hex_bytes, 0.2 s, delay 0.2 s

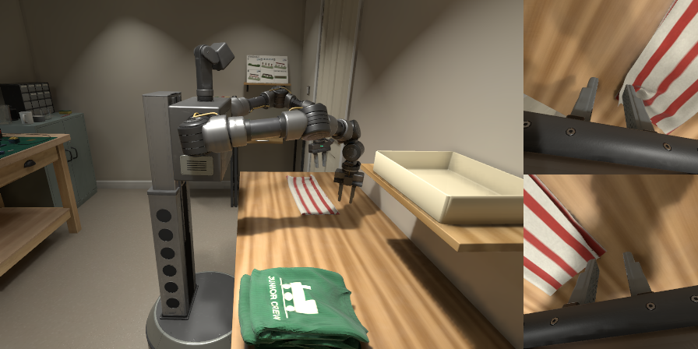R 359 495 1085, -3 100 1, 93 3 -37, 34. L 331 477 1484, 13 99 -12, -92 7 -38, 34. Base. Camera 566, 1 34 94, 100 -2 0

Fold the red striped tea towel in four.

7F07D77F780E8039C4B0E8EE9927B382C89467CAFF800800800
